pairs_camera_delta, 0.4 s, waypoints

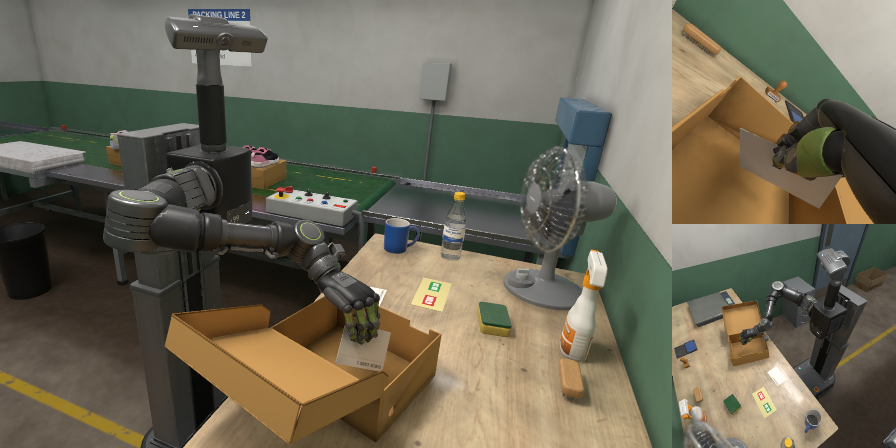R 59 203 793, 21 97 12, 69 -6 -72, 0, tips 16 48 111, 23 59 112, 6 58 113, -11 56 110, -28 56 99. Camera 1427, 4 -93 -36

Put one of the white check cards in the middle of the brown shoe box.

position x=+0 y=+13 z=+5 rotation rx=+0.0 ry=+0.0 rz=-0.1 thumb thumb_x=+5 thumb_y=+24 thumb_z=-13 index index_x=+0 index_y=-17 index_z=-7 middle middle_x=+0 middle_y=-6 middle_z=-3 ring ring_x=-1 ring_y=-2 ring_z=-1 little little_x=+0 little_y=+1 little_z=+0
